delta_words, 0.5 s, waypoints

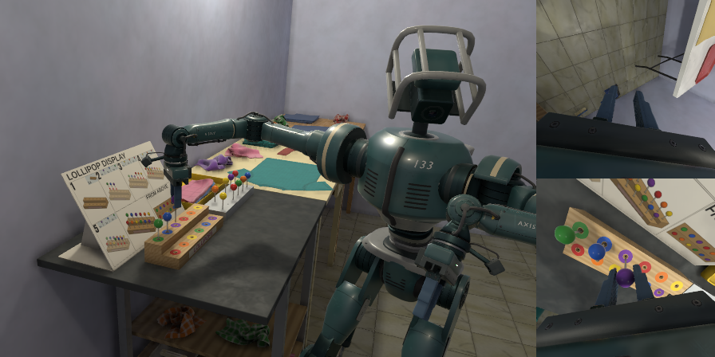R -252 513 1210, 0 100 0, -46 0 89, 25. L 322 478 668, -38 82 -42, -54 -57 -61, 28. Base. Camera 659, 2 33 94, 100 -7 0

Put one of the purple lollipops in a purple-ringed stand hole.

R down 13 close 5 L right 0 tipaway 0 B500500500
